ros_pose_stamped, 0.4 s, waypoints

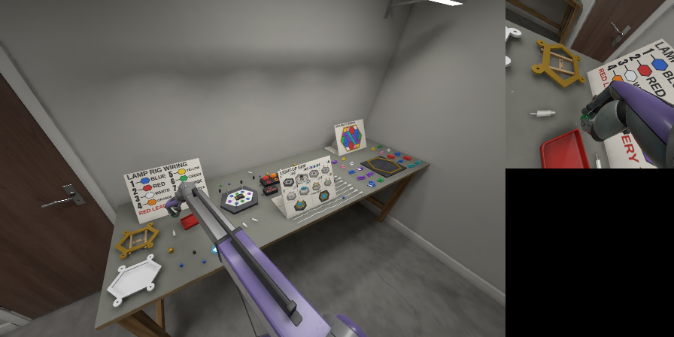R 749 448 944, 0 0 -100, 37 93 0, 6, tips 15 38 122, 24 58 122, 6 59 123, -8 29 64, -17 31 57. Base. Camera 41 158 1703, 80 -18 -57, -21 -98 0
pose: {position: {x: 0.7488, y: 0.4479, z: 0.9440}, orientation: {x: 0.190, y: 0.982, z: -0.001, w: 0.001}}
gripper: {position: 0.0055}
thumb: {thumb_x: 0.0148, thumb_y: 0.0378, thumb_z: 0.1216}
index: {index_x: 0.0239, index_y: 0.0579, index_z: 0.1219}
middle: {middle_x: 0.0064, middle_y: 0.0587, middle_z: 0.1232}
ring: {ring_x: -0.0081, ring_y: 0.0290, ring_z: 0.0643}
little: {little_x: -0.0173, little_y: 0.0309, little_z: 0.0569}
base: {forward: 0.0000, left: 0.0000, turn_left: 0.000}

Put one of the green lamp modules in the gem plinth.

pose: {position: {x: 0.7497, y: 0.4456, z: 0.9443}, orientation: {x: 0.190, y: 0.982, z: 0.000, w: 0.000}}
gripper: {position: 0.0000}
thumb: {thumb_x: 0.0152, thumb_y: 0.0453, thumb_z: 0.1187}
index: {index_x: 0.0232, index_y: 0.0549, index_z: 0.1209}
middle: {middle_x: 0.0062, middle_y: 0.0544, middle_z: 0.1216}
ring: {ring_x: -0.0086, ring_y: 0.0293, ring_z: 0.0628}
little: {little_x: -0.0166, little_y: 0.0310, little_z: 0.0577}
base: {forward: 0.0350, left: -0.0684, turn_left: -0.022}
